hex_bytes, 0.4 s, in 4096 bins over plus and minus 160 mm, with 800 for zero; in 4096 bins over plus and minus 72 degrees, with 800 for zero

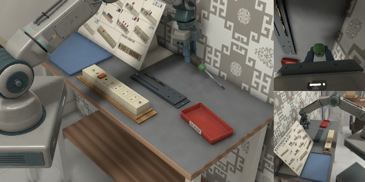R 190 868 1359, 16 98 -12, 61 0 79, 32. Base. Camera 951, -1 60 80, 100 1 0

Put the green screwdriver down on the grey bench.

90F8039BC7FC8C2800BCC800800800
